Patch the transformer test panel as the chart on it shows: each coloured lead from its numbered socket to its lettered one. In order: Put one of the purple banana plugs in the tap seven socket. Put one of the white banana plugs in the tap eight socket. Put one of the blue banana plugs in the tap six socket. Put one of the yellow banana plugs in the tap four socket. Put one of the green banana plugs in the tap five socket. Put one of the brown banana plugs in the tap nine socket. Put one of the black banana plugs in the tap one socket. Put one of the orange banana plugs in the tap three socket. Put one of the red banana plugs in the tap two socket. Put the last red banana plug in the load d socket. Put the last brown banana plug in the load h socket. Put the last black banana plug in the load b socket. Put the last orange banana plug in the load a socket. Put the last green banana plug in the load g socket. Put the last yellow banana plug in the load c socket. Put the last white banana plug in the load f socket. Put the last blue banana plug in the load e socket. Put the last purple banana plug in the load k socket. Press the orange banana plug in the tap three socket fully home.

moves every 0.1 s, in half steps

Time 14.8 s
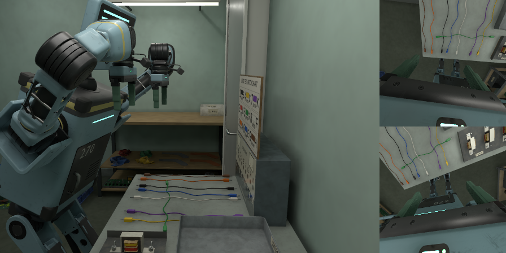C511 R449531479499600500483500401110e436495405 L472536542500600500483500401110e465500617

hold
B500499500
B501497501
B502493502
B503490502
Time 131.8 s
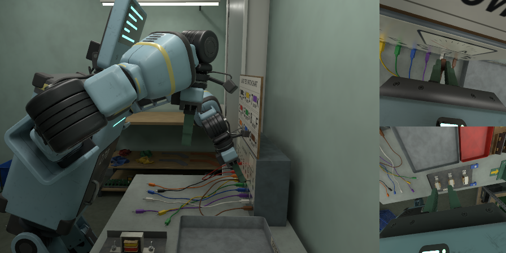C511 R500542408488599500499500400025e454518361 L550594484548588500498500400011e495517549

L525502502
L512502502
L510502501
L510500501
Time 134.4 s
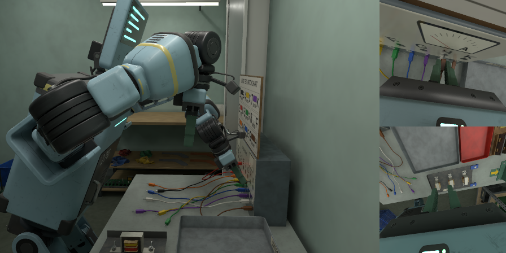C511 R502543408488599500499500400025e454518361 L552595484557582498497500400011e494515548

L527502502
L528502503
L527502502
L522502503501498496500
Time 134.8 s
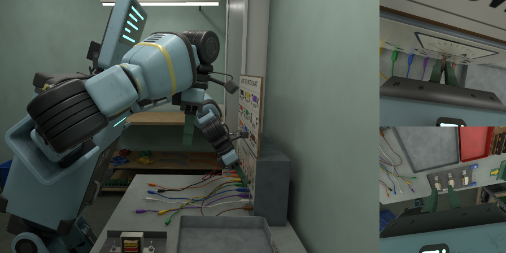C511 R501542408488599500499500400025e454518361 L554595483556583498497500400011e495517548

L507502504
L496502505
L494502504
hold
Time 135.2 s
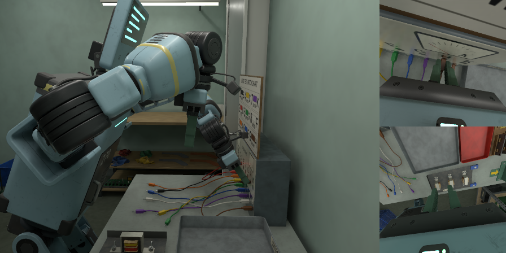C511 R502543408488599500499500400025e455518361 L554595483557582498497500400011e494516548

hold
L495502503502498501511
hold
L495500503
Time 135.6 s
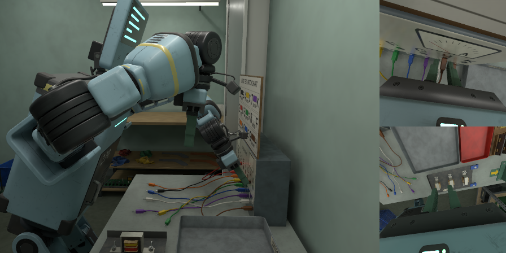C511 R502543408488599500499500400025e455518361 L553595484557582499498501400022e494516548

hold
L498496499
L485484499
L470468501500502500503e486464510
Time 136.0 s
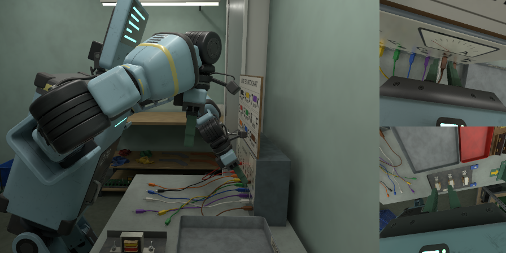C511 R502543408488599500499500400025e454518361 L552594484557582500498501400022e494515549

L454454504500508500500
L443452513499520502500
L431468530499552502500
L422482546499582502500e475474633
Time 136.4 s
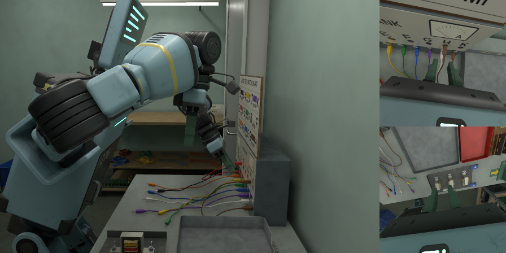C511 R502543408488599500499500400025e454518361 L540585487555583489479501402025e490505560

L424492551499586502500e471488634
L432494545500578500500e469500614
L439500539502574501500e469508599
L444498536502568501500e472520590
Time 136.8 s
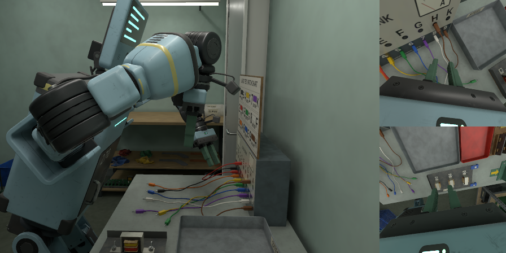C511 R502543408488599500499500400025e454518361 L525584497539583461428501431025e484504585

L448496536500564500500e479548590
L448498536500562500500e485578590
L448498537502564501500e488596582
Re499496502 L445496539504570499500e485602571
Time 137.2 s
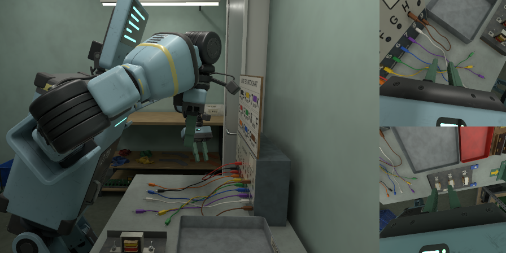C511 R502543408488599500499500400025e454518361 L514583504516584448404500470025e480519604

L442500542503574499500e486600554
L436510546503582499500e490598537
L431516551504592499500
L426536551504600499500
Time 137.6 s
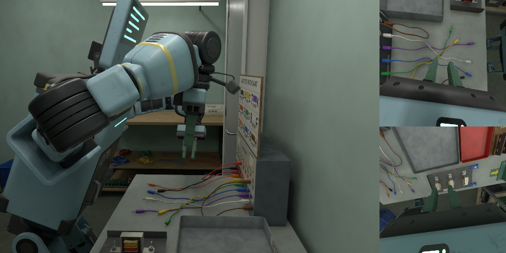C511 R502543408488599500499500400025e454518361 L500585514484585450405500530025e478538613

L427550548503604497500
L428562546503606497500e520534479
L431564544503606497500e524526472
L435568544503598499500e521528473
